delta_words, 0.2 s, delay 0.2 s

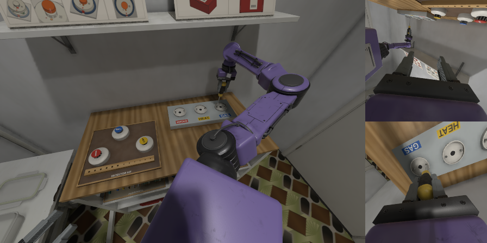R 245 439 649, 0 100 1, -100 0 3, 30. L -344 453 10, 46 6 89, -89 0 46, 60. Base. Head -62 49. Camera 647, 0 75 66, 100 0 0

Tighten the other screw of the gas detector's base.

R left 1 down 3 cw 29 close 10 L away 1 B500500500
